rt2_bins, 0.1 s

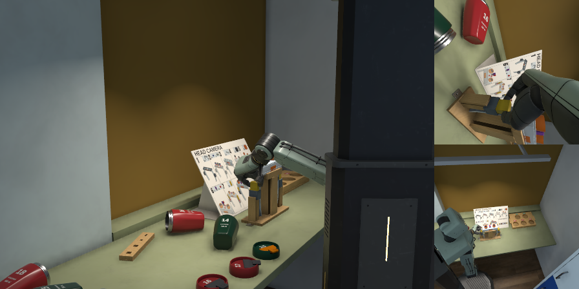R 397 293 933, 60 -33 -73, 51 86 4, 11, tips 11 35 147, 21 76 150, 9 54 76, -14 51 68. Base. Camera -1144 350 1327, 99 5 -16, 5 -100 -1

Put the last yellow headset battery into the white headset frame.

0 128 128 128 128 128 128 255 128 128 128 128 128 128 128 128 128 128 128 128 128 128 128
